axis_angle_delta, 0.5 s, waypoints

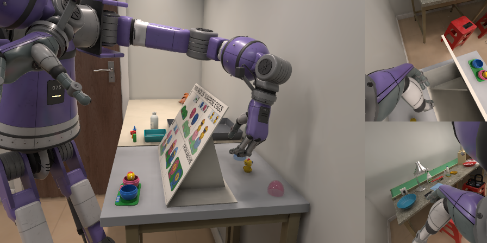R 427 -242 329, 74 -9 -67, -13 -99 0, 96, tips 15 -12 123, 21 106 124, 4 106 125, -13 107 122. L 488 249 145, -66 18 -73, -55 56 62, 36, tips 15 -21 124, 24 -73 125, 6 -72 126, -10 -40 66. Base. Camera 789 -428 408, -55 79 -27, 81 58 1

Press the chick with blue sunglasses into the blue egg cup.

right position: 0.0 0.0 0.0
left position: -0.6 4.9 -0.4; rotation: -0.49 -0.49 -0.72 37.5; gripper: 3.6; thumb: 0.0 0.0 0.0; index: 0.1 0.1 0.0; middle: 0.0 0.0 0.0; ring: 0.0 0.0 0.0
base: 0.0 0.0 0.0
